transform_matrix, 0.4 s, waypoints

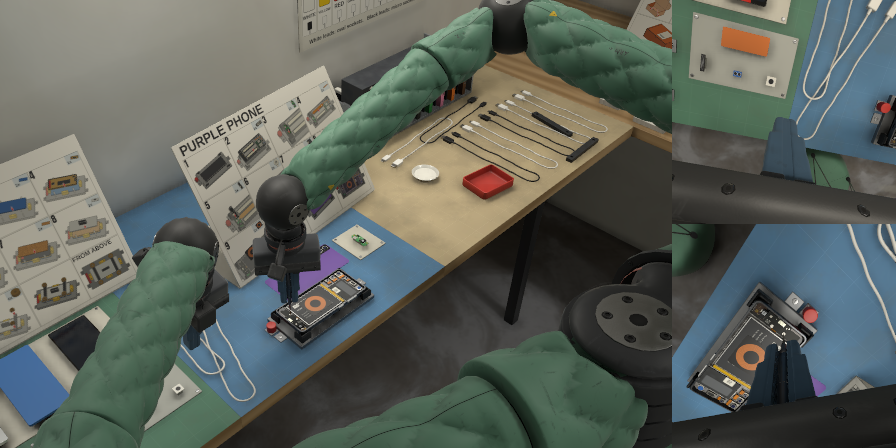R 668 238 78, 0 0 -100, 54 84 0, 9. L 633 450 142, 15 1 -99, 7 -100 0, 0. Base. Camera -92 758 994, 59 -49 -64, -64 -77 0
right matrix: -0.839 0.544 0.003 0.668 0.544 0.839 -0.002 0.238 -0.004 0.000 -1.000 0.078; gripper: 0.009
left matrix: 0.986 0.069 0.152 0.633 0.067 -0.998 0.013 0.450 0.153 -0.003 -0.988 0.142; gripper: 0.000
base: 0.000 0.000 0.000

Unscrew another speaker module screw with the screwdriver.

right matrix: -0.073 0.997 0.002 0.666 0.997 0.073 -0.004 0.238 -0.004 0.002 -1.000 0.079; gripper: 0.000
left matrix: 0.986 0.069 0.152 0.633 0.067 -0.998 0.013 0.450 0.153 -0.002 -0.988 0.142
base: 0.000 0.000 0.001
